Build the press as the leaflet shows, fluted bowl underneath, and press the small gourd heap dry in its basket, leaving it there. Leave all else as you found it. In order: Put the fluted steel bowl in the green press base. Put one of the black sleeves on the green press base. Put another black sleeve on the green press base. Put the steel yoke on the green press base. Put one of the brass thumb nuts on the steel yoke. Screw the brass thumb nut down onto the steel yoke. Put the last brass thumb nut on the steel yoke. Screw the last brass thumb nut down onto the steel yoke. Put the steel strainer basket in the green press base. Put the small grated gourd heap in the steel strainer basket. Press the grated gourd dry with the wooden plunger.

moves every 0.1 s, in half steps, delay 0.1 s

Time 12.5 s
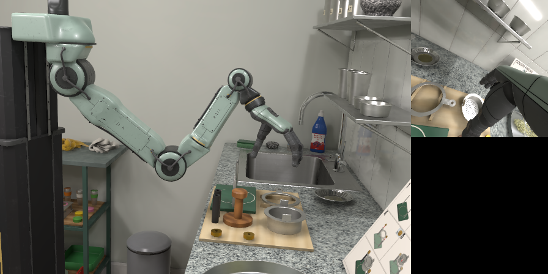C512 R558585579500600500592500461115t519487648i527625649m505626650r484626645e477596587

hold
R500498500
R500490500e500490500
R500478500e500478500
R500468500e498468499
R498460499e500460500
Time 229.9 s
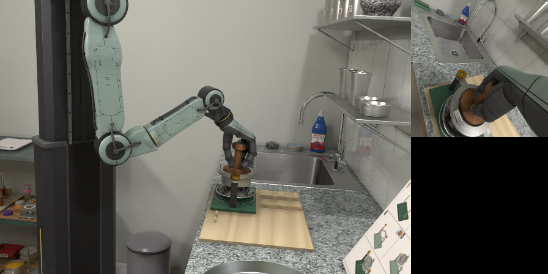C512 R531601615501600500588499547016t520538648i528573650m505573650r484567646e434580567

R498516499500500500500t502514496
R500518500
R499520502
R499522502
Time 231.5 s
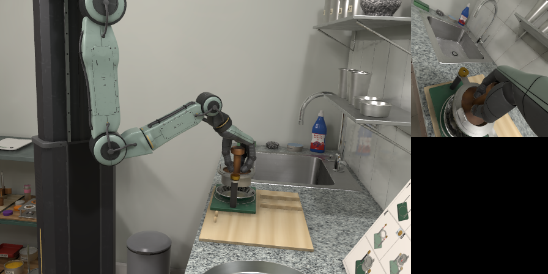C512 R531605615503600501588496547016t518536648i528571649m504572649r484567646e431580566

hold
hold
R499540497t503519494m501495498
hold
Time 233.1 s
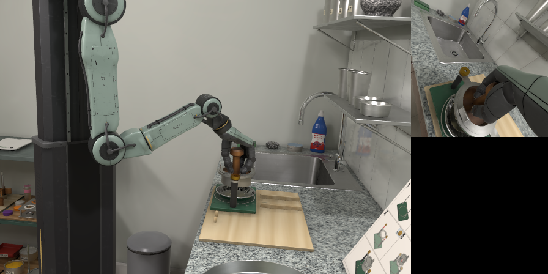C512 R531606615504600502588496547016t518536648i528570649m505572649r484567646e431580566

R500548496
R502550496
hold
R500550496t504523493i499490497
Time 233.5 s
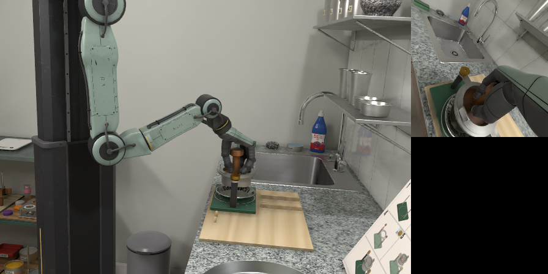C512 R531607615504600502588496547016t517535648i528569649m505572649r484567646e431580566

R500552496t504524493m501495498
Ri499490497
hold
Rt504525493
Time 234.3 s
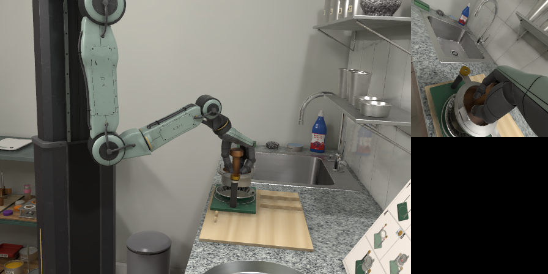C512 R531607615504600502588496547016t517535648i528569649m505572649r484567646e431580566

hold
R500554496
hold
R502554496
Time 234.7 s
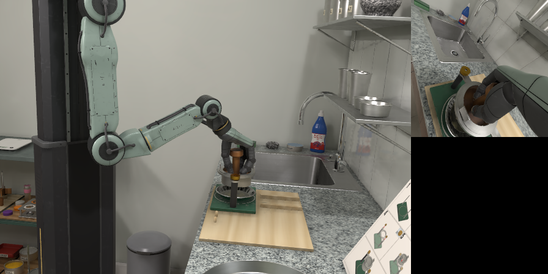C512 R531607615504600502588496547016t517535648i528569649m505572649r484567646e431580566

hold
hold
hold
hold
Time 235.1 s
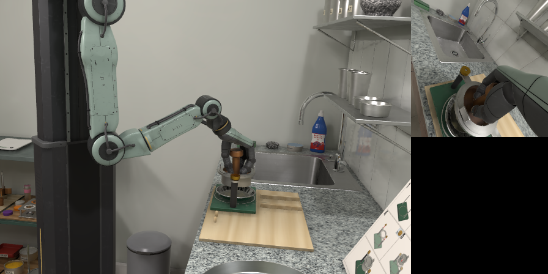C512 R531607615504600502588496547016t517535648i528569648m505572649r484567646e431580566

hold
hold
hold
hold
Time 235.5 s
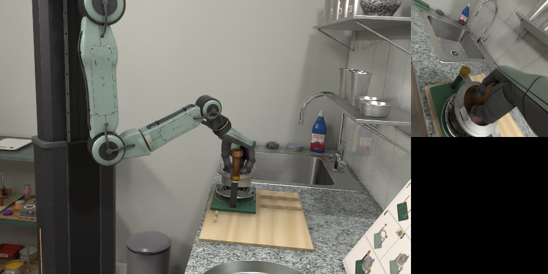C512 R531607615504600502588496547016t517535648i528569648m505572649r484567646e431580566

hold
hold
hold
hold
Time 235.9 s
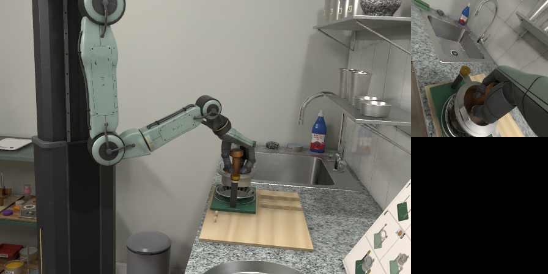C512 R531607615504600502588496547016t517535648i528569648m505572649r484567646e431580566

hold
hold
hold
hold
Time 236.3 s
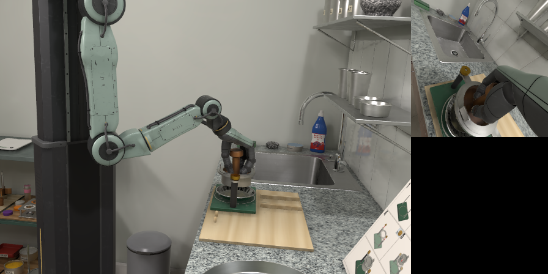C512 R531607615504600502588496547016t517535648i528569648m505572649r484567646e431580566

hold
hold
R500554496
R500556496
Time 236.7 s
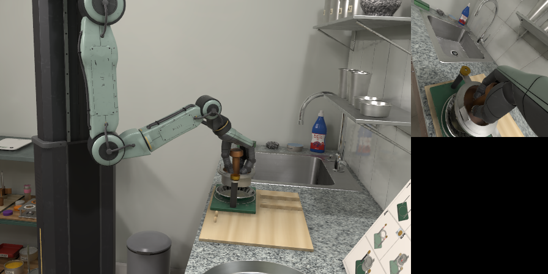C512 R531607615504600502588496547016t517535648i528569648m505572649r484567646e431580566

hold
hold
hold
hold
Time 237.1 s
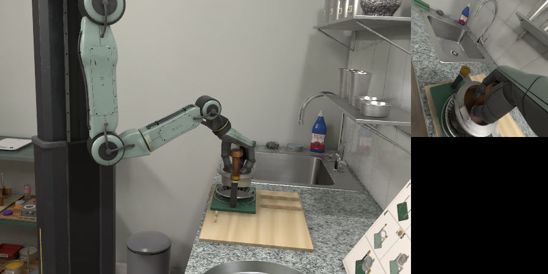C512 R531608615504600502588496547016t517535648i528569648m505572649r484567646e430580566

hold
hold
hold
hold
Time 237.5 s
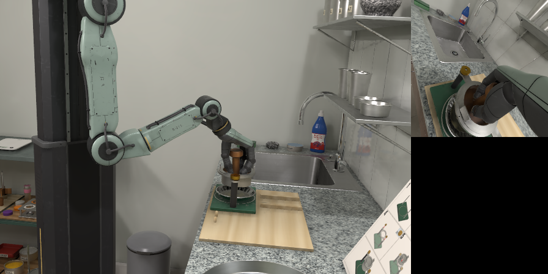C512 R531608615504600502588496547016t517535648i528569648m505572649r484567646e430580566

hold
hold
R502554496
hold
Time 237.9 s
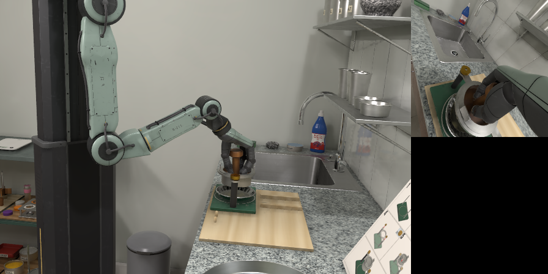C512 R531608615504600502588496547016t517535648i528569648m505572649r484567646e430580566

hold
hold
hold
hold
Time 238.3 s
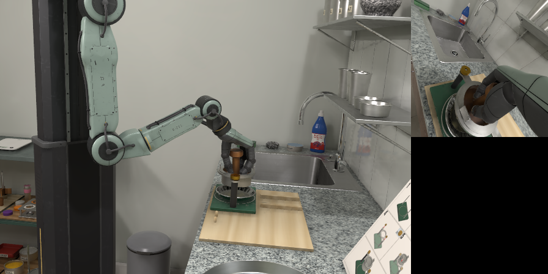C512 R531608615504600502588496547016t517535648i528569648m505572649r484567646e430580566

hold
hold
hold
hold
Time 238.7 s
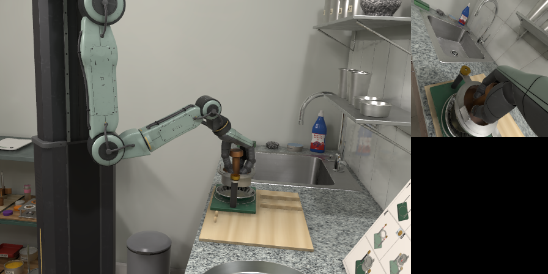C512 R531608615504600502588496547016t517535648i528569648m505572649r484567646e430580566

hold
hold
hold
hold
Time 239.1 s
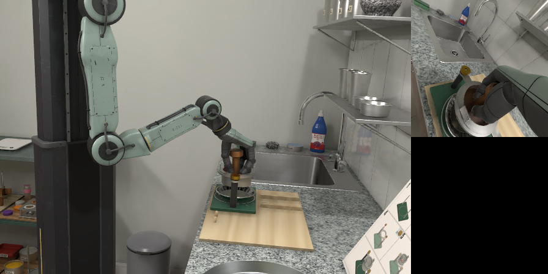C512 R531608615504600502588496547016t517535648i528569648m505572649r484567646e430580566

hold
hold
hold
hold
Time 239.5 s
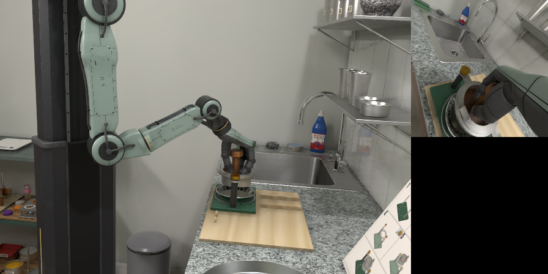C512 R531608615504600502588496547016t517535648i528569648m505572649r484567646e430580566

hold
hold
hold
hold
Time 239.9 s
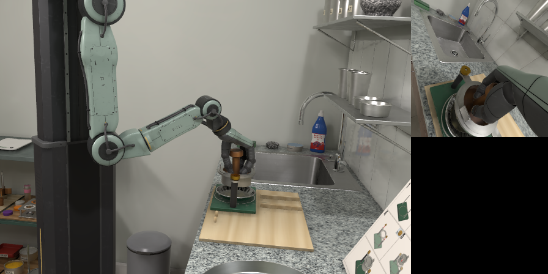C512 R531608615504600502588496547016t517535648i528569648m505572649r484567646e430580566

hold
hold
hold
hold
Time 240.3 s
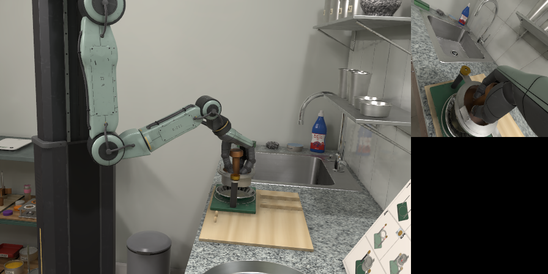C512 R531608615504600502588496547016t517535648i528569648m505572649r484567646e430580566

hold
hold
R502532496
R502508496
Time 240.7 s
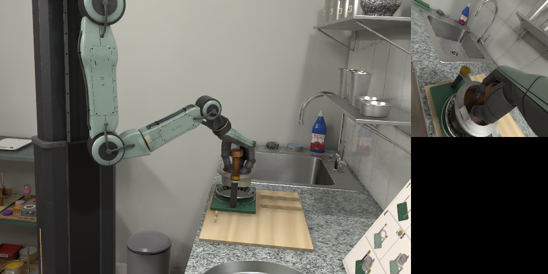C512 R531607615503600501588497547016t517536648i528570649m505573649r484567646e431580566

R504486497
R501462498t504522493
R498438499t503519494
R496430498t503517495i499490497
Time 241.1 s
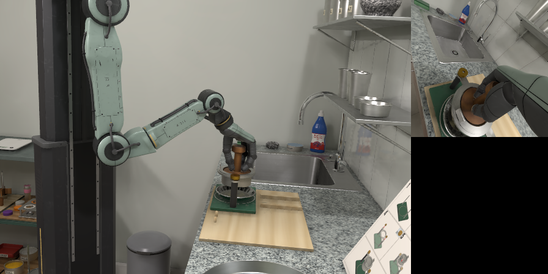C512 R531600615502600500588499547016t518537648i528572650m505574650r484567646e434580567

R499442497t503515496m500493498
R503460490
R504476462t502513496i499490497m500494498
R501484431i499492497
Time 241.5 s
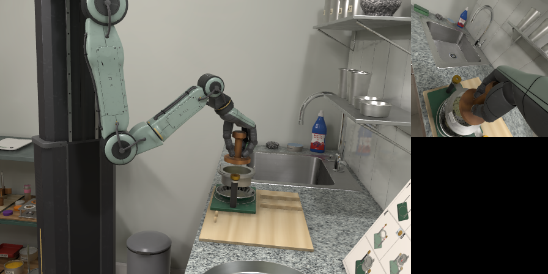C512 R532590611502600500588499547017t519537649i527572650m505574650r484567646e438580568

R497490407t501512497m501495498
R497496395t501511497
R499500394t501512497
R501506395t501513497
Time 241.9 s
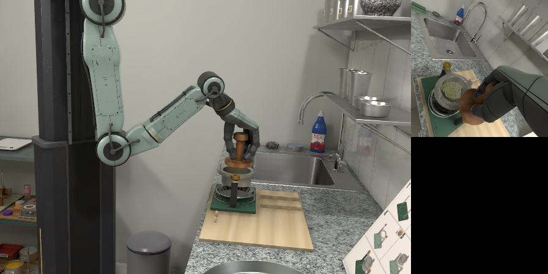C512 R531588589502600500588498547017t518536649i527572650m505573650r484567646e435580566

R501524400t501514496i500491497
R499546408
R498570432
R500590460
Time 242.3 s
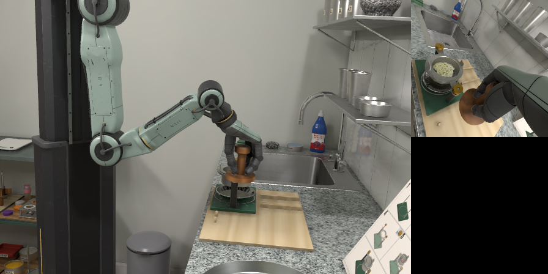C512 R531597570501600501588498547017t518537648i528571650m505574650r484567646e431580565

R499604484
R499604497
R499586502
R499562502
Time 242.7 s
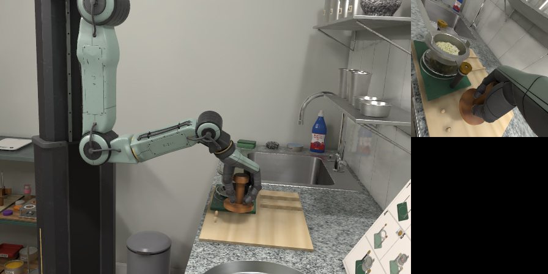C512 R531619567501600500588499547017t518537648i528571650m505574650r484567646e424580566

R501534503498500499500
hold
hold
R500500500
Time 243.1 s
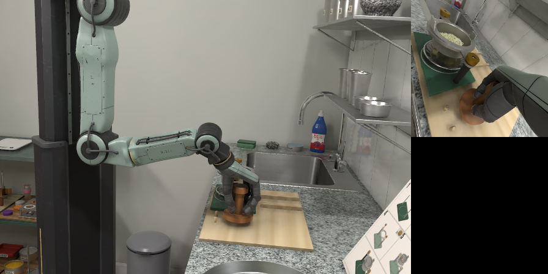C512 R531623567501600499588499547017t518537648i528571650m505574650r484567646e423580566

R498502499
R498510499
R497518501t500513496m500494497
R499518502
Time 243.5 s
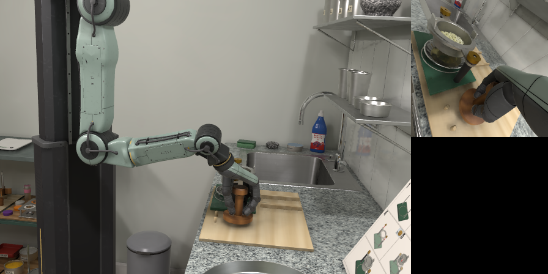C512 R531625567501600499588499547017t518537648i528571650m505574650r484567646e422580566

R500514500
Rt501515496i499491497
Rt502516496m501493498
R500500500t502517496i499490497
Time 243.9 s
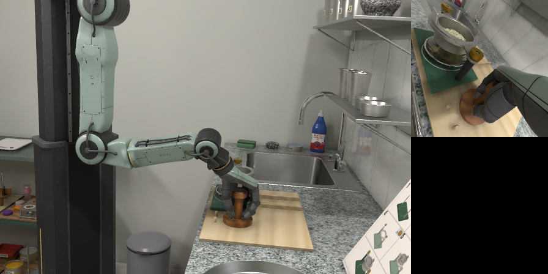C512 R531627567501600499588499547017t517536648i528571649m505573650r484567646e422580566

Rt502517495m501493497
hold
Rt501512497i499493498m500495498
Rt500505499i500497499m500498499
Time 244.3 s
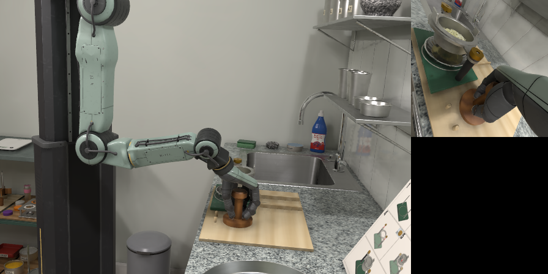C512 R531627567501600499588499547017t517536648i528571650m505573650r484567646e422580566

Rt500499500i500501500m500500501
R500500500m500501500r500501500
Rt500499500i500501500r500502500
Ri500501500m500501500
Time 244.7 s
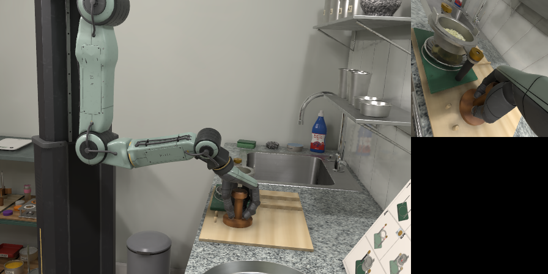C512 R531627567501600499588499547020t517534649i528572650m505575650r484568646e422580566

Rt500498500i500503500m500503500r500503500
Rt501494500i500509500m501507500r500508500
Rt502491500i500511500m501510499r500509499
Rt502490500i500512500m500510500r500514500
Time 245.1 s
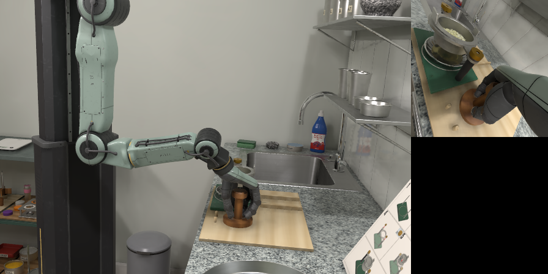C512 R531627567501600499588499547032t518529649i528580650m505581650r484575645e422580566

Rt502490500i500511500m500510500r500517500
Rt501490500i500511500m500510500r500516500
Rt500490500i500511500m500511500r500513500
Rt500492500i499509500m500509500r500510500
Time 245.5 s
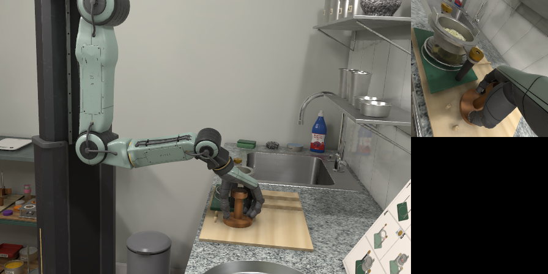C512 R531627567501600499588499547058t519517649i528594650m505594650r484594645e422580566

hold
hold
Ri500501500
hold
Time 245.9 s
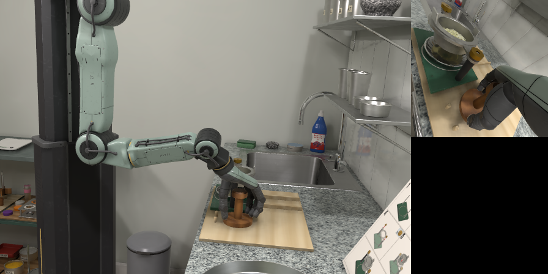C512 R531627567501600499588499547068t519512649i527599650m505600650r484600645e422580566

hold
hold
R500498500
hold
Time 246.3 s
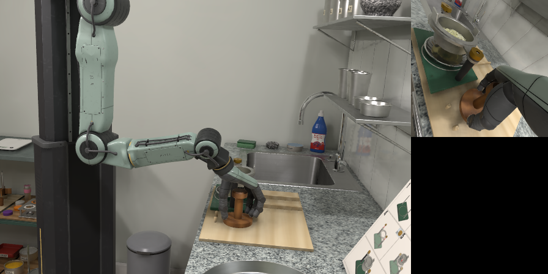C512 R531627567501600499588499547069t519512649i527600650m505600650r484600645e422580566

R500498500
R500498500
R501498498
R501498498
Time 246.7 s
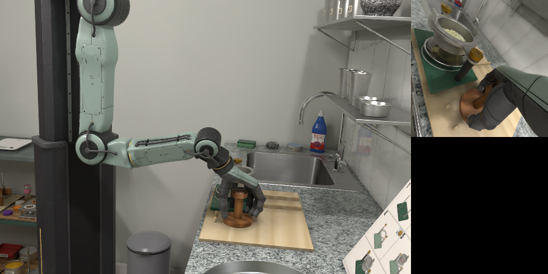C512 R531626567501600499588499547069t519512649i527600650m505600650r484600645e422580566

R500498500
hold
R500498500
hold
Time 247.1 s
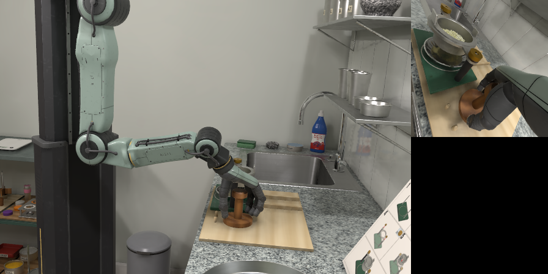C512 R531626567501600499588499547069t519512649i527600650m505600650r484600645e422580566

R502494501
R500470500
R500442500
R501424498
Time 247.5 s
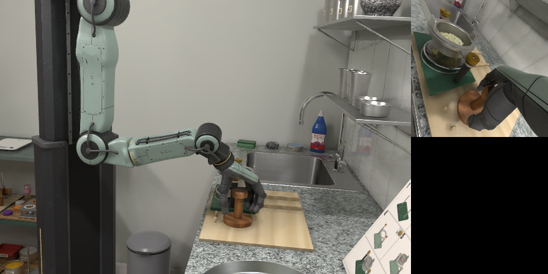C512 R531619567502600499588499547069t519512649i527600650m505600650r484600645e423580566

R500418500
R496416500500500500500
R487420503
R462444505
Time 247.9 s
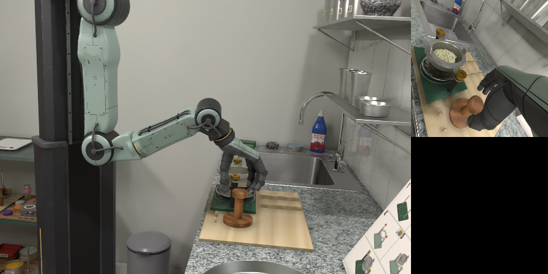C512 R530601567502600499588498547069t519512649i527600650m505600650r484600645e428580565

R432470506
R425486507
R434490507
R462496504
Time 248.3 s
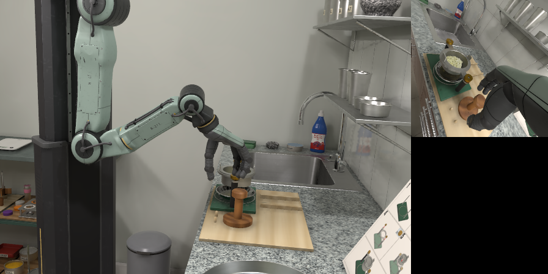C512 R515596569502600499588498547069t519512649i527600650m505600650r484600645e416579568

R488500501
hold
R503502499
hold
